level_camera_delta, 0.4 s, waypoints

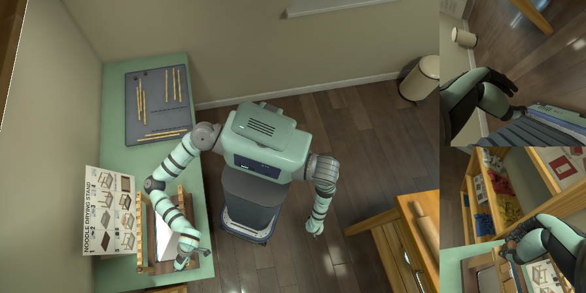R -223 1237 34, 5 100 -1, -66 2 -75, 14, tips 14 25 104, 18 50 105, 4 52 105. L 420 1745 283, -39 92 10, -80 -28 -53, 30, tips 13 -18 104, 17 -61 105, 3 -60 105. Base. Camera 2300, -6 91 41, 100 6 0

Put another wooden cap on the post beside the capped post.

R500501501500500500486t500509498i500496499m500496499 L500500500500500500499t500500500 B500500500
